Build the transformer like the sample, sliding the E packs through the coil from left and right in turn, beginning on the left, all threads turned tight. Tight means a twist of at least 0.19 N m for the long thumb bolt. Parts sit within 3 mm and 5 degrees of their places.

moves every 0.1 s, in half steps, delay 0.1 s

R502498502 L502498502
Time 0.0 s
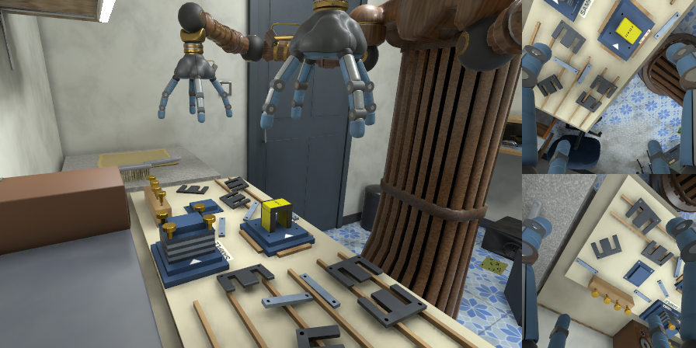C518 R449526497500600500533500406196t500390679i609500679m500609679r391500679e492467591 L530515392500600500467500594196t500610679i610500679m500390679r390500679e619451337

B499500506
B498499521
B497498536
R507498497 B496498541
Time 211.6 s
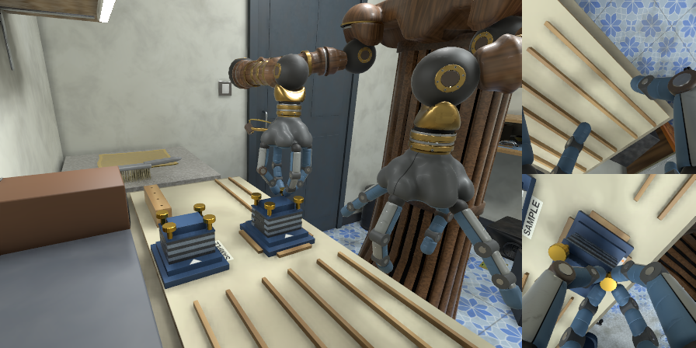C518 R517564428497600490599504512020t500480678i519499678m500519678r479500678e487496534 L565567359500600500587500549088t500554679i646500658m500446679r354500657e663468335

R502498502498594491500
R502498502498594491500r513498493e507528495
R501498504496592491500
R501498504496592491500e508532500
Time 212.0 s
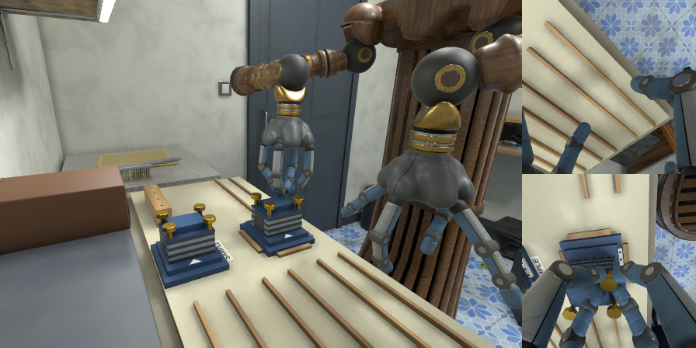C518 R517564428497600491577496437020t500481677i519500678m500520679r479500678e488502534 L565567359500600500587500549088t500554679i646500658m500446679r354500657e663468335

R501498504496594491500
R502498502498596491500m500486493e509528496
R502498502498596491500
R502498502496598491500
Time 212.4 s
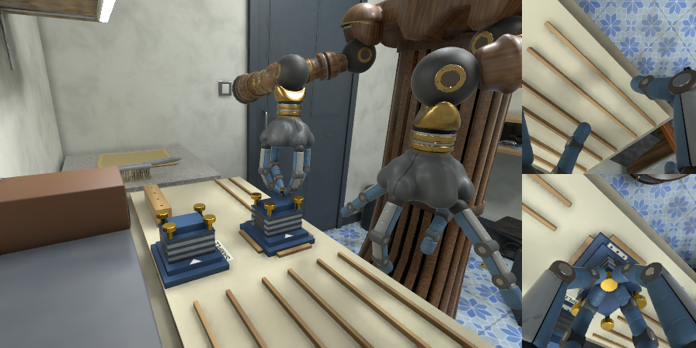C518 R517564428497600491524492403020t500481677i519500678m500521679r479501678e490509533 L565567359500600500587500549088t500554679i646500658m500446679r354500657e663468335

R501498504496598491500e513536496
R501498504496598491500
R502498502496598491500t500507496m500484491e516536493
R502498502496598491500
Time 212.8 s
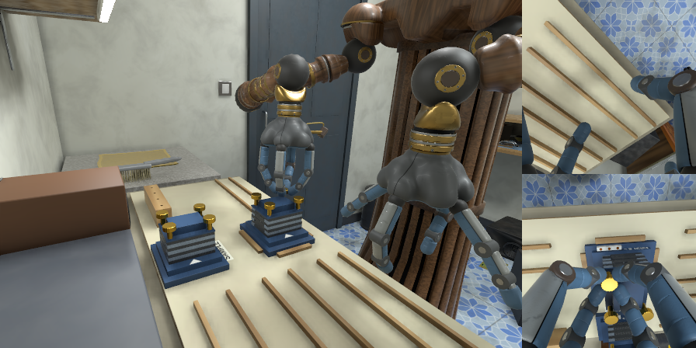C518 R518564428497599490451490413020t500481677i519500678m500521679r480501678e493517533 L565567359500600500587500549088t500554679i646500658m500446679r354500657e663468335

R501498504496598489500e518536491
R501496504496598489500
R501496504498598491500
R501498504498598491500e525540486
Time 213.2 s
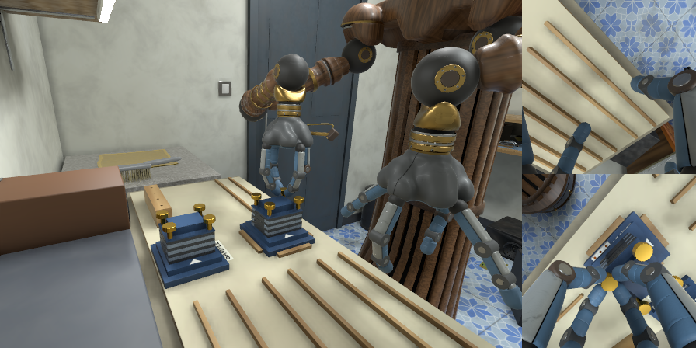C518 R517564428498600490402496480020t500481677i520499679m501520679r481501677e498526531 L565567359500600500587500549088t500554679i646500658m500446679r354500657e663468335

R501498504496600491500i486502492m498485492r511498495
R501496504496602491500e527540487
R501496504498604491500
R502496502498602491500e530538481
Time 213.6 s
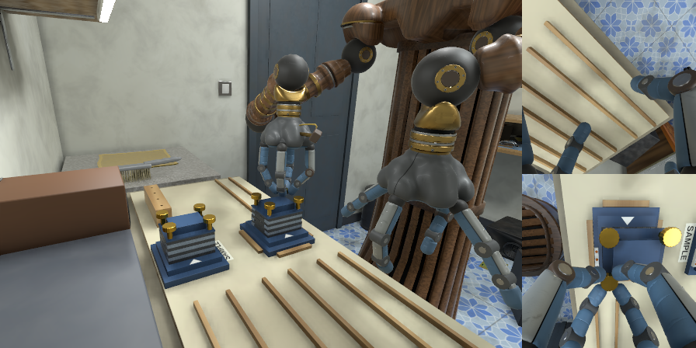C518 R517564428497600490411502546020t500480678i520499679m501519678r481500678e504536529 L565567359500600500587500549088t500554679i646500658m500446679r354500657e663468335

R504498503497568495500t500509495i486503492m497487493r510498495
R501498504498526500500
hold
hold
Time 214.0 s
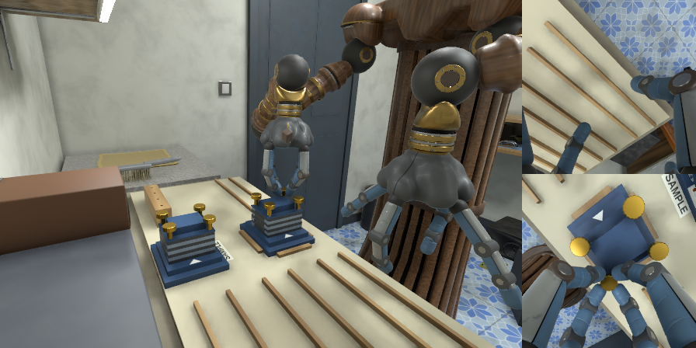C518 R517564428497600491438505578020t500479678i520499679m500519678r481499678e507539528 L565567359500600500587500549088t500554679i646500658m500446679r354500657e663468335

R504496503500496500500t500506497i491502495m499493496r506500497e489488502
R504494503500492500500t500501499i499500499m500499499r501500499e483478505
R502492502500490500500t500499500i501500500m500501500r499500500e483476505
R501492504500484502500t500498500i501500500m500501500r499500500e480474506
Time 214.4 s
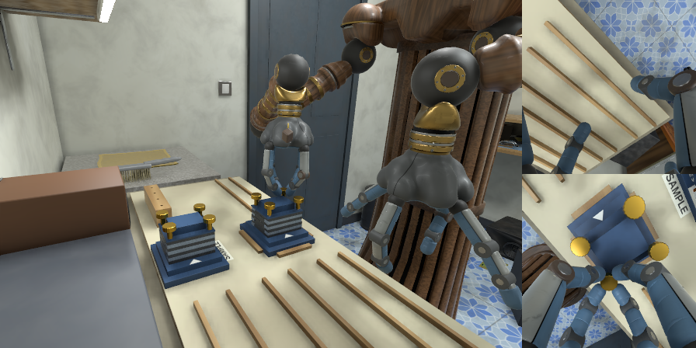C518 R517564428497600491435505576022t500479678i521499679m500520678r480499678e505536528 L565567359500600500587500549088t500554679i646500658m500446679r354500657e663468335

R501492504499452504500t500498500i501500500m500501500r498500500e476466510
R502496502500416508500t500498500i502500500m500502500r498500500e471458511
R502498502502400511500i501500499r498500500
R502498502502398509500t500500499e474456507
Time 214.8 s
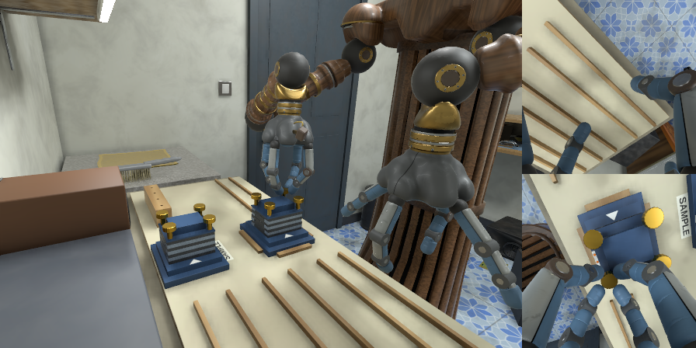C518 R518563428496599490408501540027t500476678i523499679m500522679r478499678e499528531 L565567359500600500587500549088t500554679i646500658m500446679r354500657e663468335

R500496502502400509500t500501500i502500500m500502500r498500500
R499498504502402509500t500500501e478456506
R501498504502402509500t500499501m500502500
R502496502502402509500t500498501i501501500r498500501
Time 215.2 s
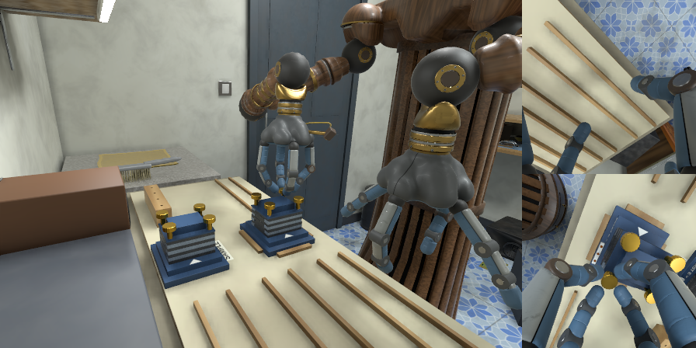C518 R517563428497599490410493456029t500476679i525499679m500524679r476499678e494518533 L565567359500600500587500549088t500554679i646500658m500446679r354500657e663468335

R502498502504402509500e484460501
R502498502502404509500t500499500m500501500
R500498502502404509500e485462501
R501498504502402509500
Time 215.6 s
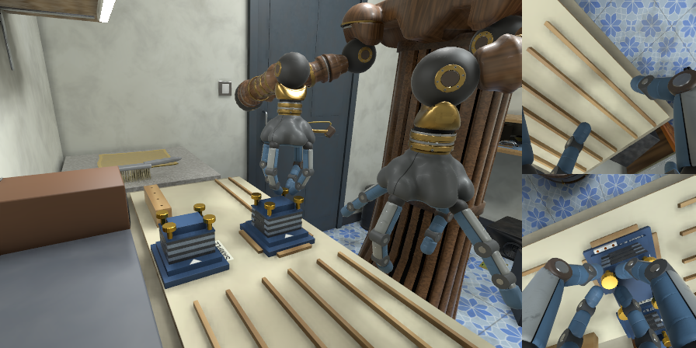C518 R518563428497599490456490411031t500475679i526500679m500525679r475499679e490510533 L565567359500600500587500549088t500554679i646500658m500446679r354500657e663468335

R501498504502402509500
R502498502502404509500r500501500e490464498
R500498502502404509500
R500498502502404509500
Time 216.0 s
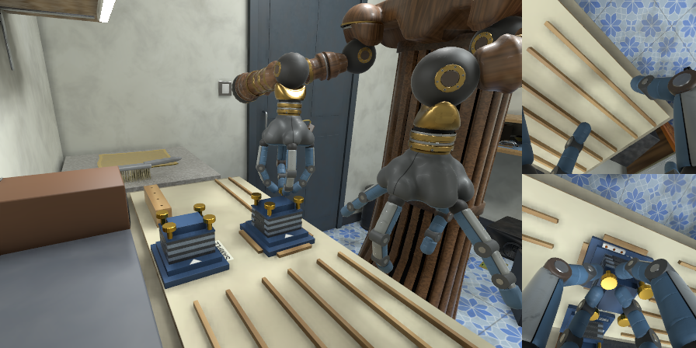C518 R518563428498599490529491405031t500475679i526500679m500525679r475500679e488502534 L565567359500600500587500549088t500554679i646500658m500446679r354500657e663468335

R502498502502404511500e495472495
R502498502502406511500
R501498504502406509500e494470497
R501498504502406509500
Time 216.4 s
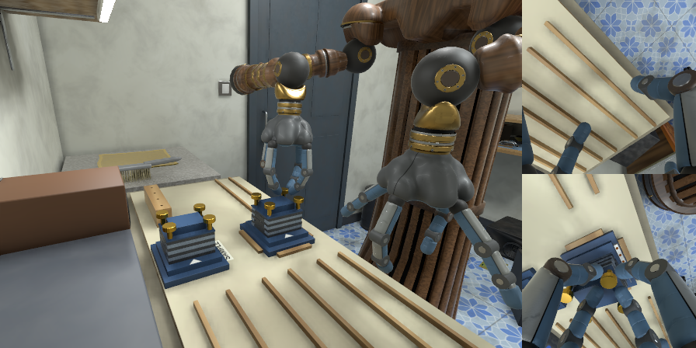C518 R518563428497600491586497449031t500475679i526500679m500525679r475500679e487496534 L565567359500600500587500549088t500554679i646500658m500446679r354500657e663468335

R501498504502408509500
R500498502502408509500e497476495
R500498502502408509500
R502498502502408509500e496474497
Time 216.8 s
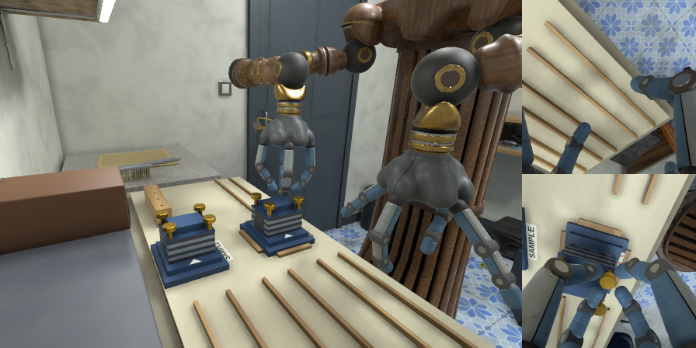C518 R517563428497600491596505526031t500475679i526500679m500525679r475500679e486491533 L565567359500600500587500549088t500554679i646500658m500446679r354500657e663468335

R502498502502408509500
R502496502502408509500
R501498504502406509500e498482498
R501498504500406508500
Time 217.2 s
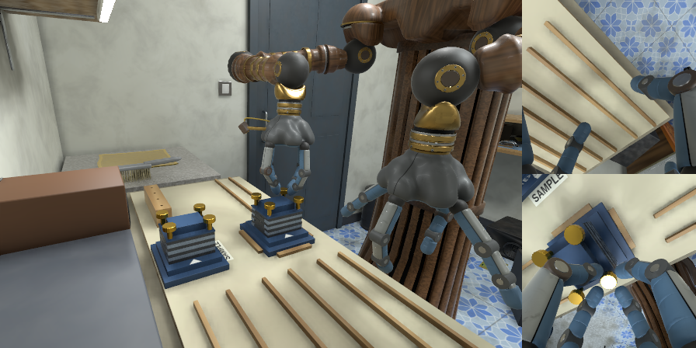C518 R517563428497600491563509577031t500475679i526500679m500525679r475500679e485485533 L565567359500600500587500549088t500554679i646500658m500446679r354500657e663468335

R502498502500408508500e498480500
R502500502502420509500t500504500i496500500m500497500r504500500
R502502502501454504500t500509500i491500500m500491500r509500500
R502504502t500505500i496500500m500496500r504500500
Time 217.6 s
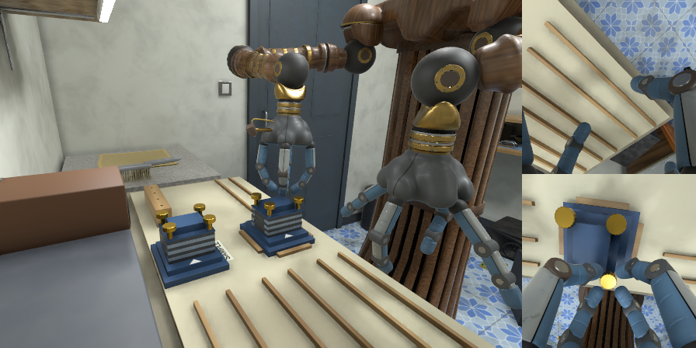C518 R518563428497600491504509599028t500477679i524500679m500524679r476500679e485482532 L565567359500600500587500549088t500554679i646500658m500446679r354500657e663468335

R499504504500504500500t500503498i495500497m500495497r505500497
R501502504498520498500t500506495i490500493m500492494r509500494
R501500504499552496500t500509494i487500492m500488493r512500492
R501498504497580493500t500508495m499490494r511499494e503518496
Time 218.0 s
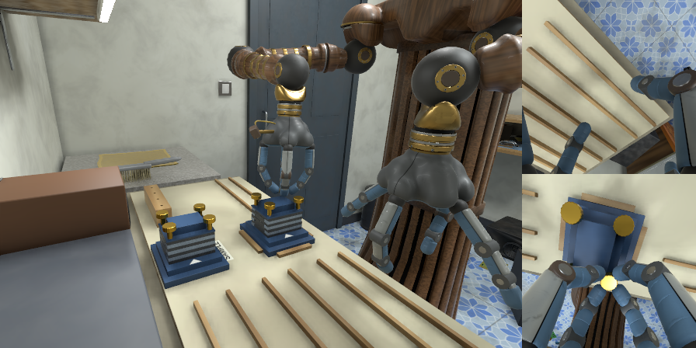C518 R517564428497600490514510599021t500479678i521500678m500519677r481500678e485484533 L565567359500600500587500549088t500554679i646500658m500446679r354500657e663468335

R501498504498592491500m500491495
R501498504498594491500i489500494e502520498
R501498504498594491500r511500494
R501498504498594491500e502520500
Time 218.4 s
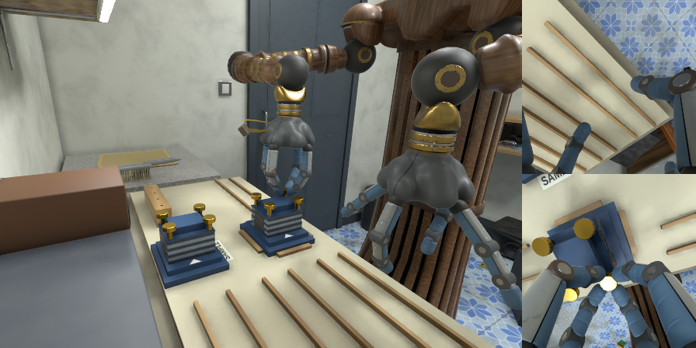C518 R517564428497600491574508567020t500479678i520500677m500519677r480500678e486489533 L565567359500600500587500549088t500554679i646500658m500446679r354500657e663468335

R501498504498594491500
R501496504498592491500
R501496504496592491500e504524503
R501498504496594491500
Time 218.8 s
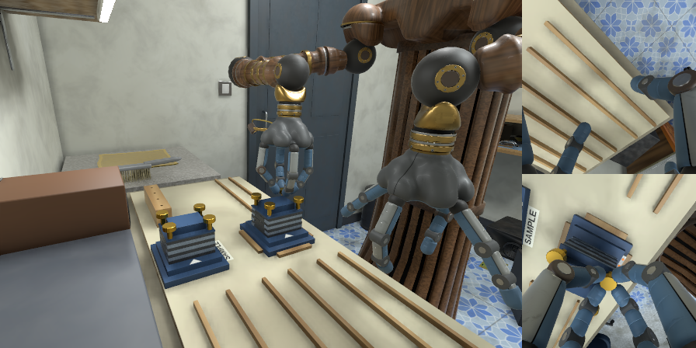C518 R517564428497600491600503502020t500480677i519500677m499519677r480500678e486494534 L565567359500600500587500549088t500554679i646500658m500446679r354500657e663468335

R501498504498594491500i491499495r513500493
R501496504498594491500e507530497
R501496504496596491500
R501496504496596491500e506528499
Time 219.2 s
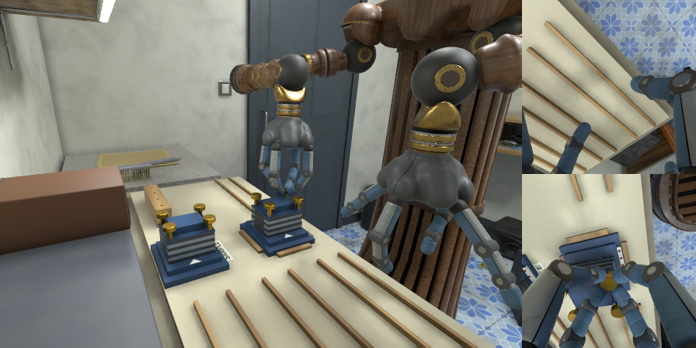C518 R517564428497600491576496435020t500481677i519501677m500520677r480501678e488500534 L565567359500600500587500549088t500554679i646500658m500446679r354500657e663468335

R501496504496596489500
R501496504498598489500i490497496m501489494r513498493e509530496
R501496504498598491500
R503498505498596491500
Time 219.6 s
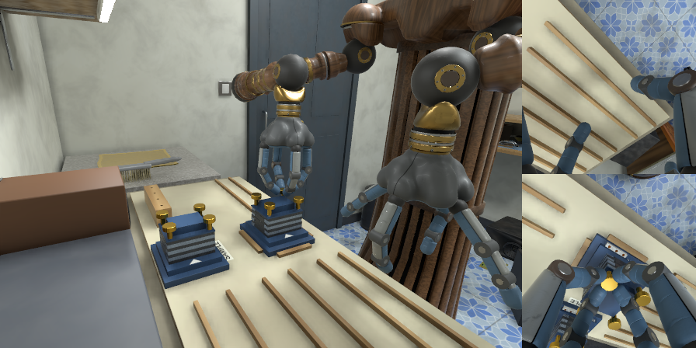C518 R517564428497600491511491401020t500481676i520501677m501521678r481501678e489507533 L565567359500600500587500549088t500554679i646500658m500446679r354500657e663468335

R503498505496596491500e513536496
R504498503496598491500
R502498502496598491500t500505498i489498494m500488493e513534494
R501498504496596491500
